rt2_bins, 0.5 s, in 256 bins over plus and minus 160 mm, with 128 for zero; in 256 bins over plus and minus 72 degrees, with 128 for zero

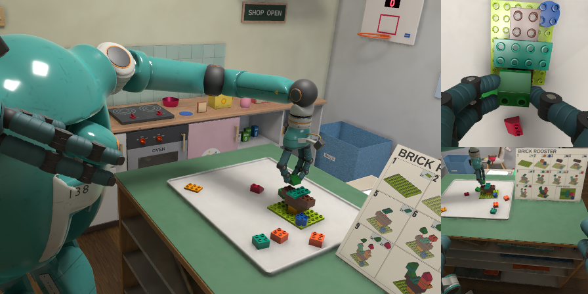R 338 -285 412, 48 75 -46, 85 -53 2, 126, tips 0 -75 146, 12 74 147, -12 74 147. L 518 389 109, 1 1 -100, -55 -84 -1, 25, tips 0 21 145, 12 -21 146, -12 -21 146. Base. Camera 614 -641 591, -27 89 -38, 95 31 6

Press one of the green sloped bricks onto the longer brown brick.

0 128 128 128 128 128 128 0 128 128 128 128 128 128 128 128 128 125 126 122 128 128 127 234 128 128 128 128 128 128 128 128 128 128 128 128
